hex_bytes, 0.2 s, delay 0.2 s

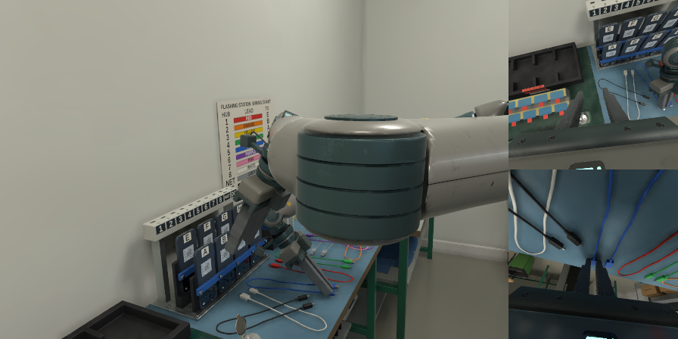R 173 548 937, 59 79 -17, 28 0 96, 12. L -45 305 719, -41 87 29, 57 0 82, 46. Base. Camera 566, -1 21 98, 100 5 0

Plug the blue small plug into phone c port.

71D7FE6CE80182B7FDFFF800800800800800800A4D800800800
